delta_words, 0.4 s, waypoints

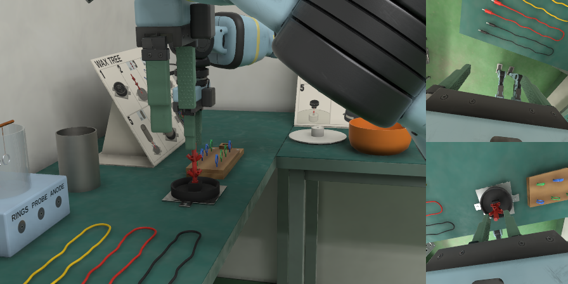R -48 300 1138, -1 100 0, 27 0 96, 31. L -45 124 616, 0 100 0, 17 0 99, 110. Base. Camera 416, -1 26 97, 100 2 0

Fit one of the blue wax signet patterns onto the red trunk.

R right 20 up 30 away 60 tipaway 0 L right 0 B500500500
